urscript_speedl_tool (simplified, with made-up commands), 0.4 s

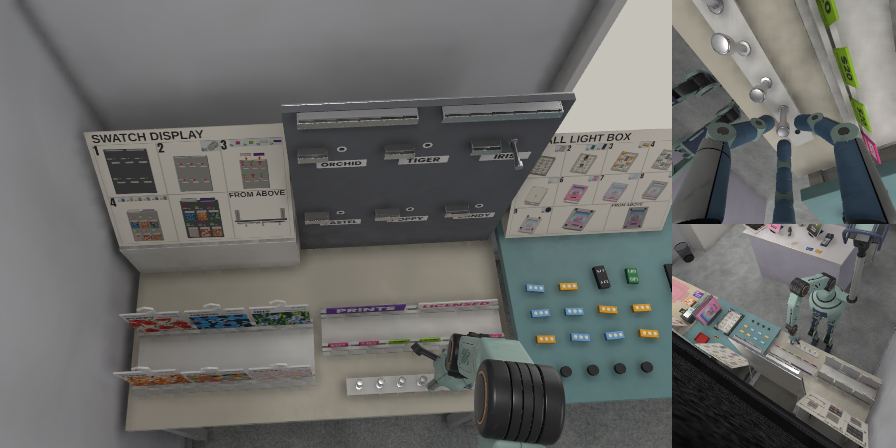R 259 1352 223, 0 100 -1, 84 0 54, 28, tips 0 -21 147, 19 11 146, -19 11 146. Base. Camera 1425, 0 91 41, 100 0 0

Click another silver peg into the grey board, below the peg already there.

speedl(in_tool([0.000, -0.002, 0.001, 0.00, 0.00, 0.00]), a=5)
rq_move(255)
set_thumb([0.000, 0.019, -0.009])
set_index([-0.021, -0.012, -0.012])
set_middle([0.021, -0.011, -0.012])
set_base([0.000, 0.000, 0.000])
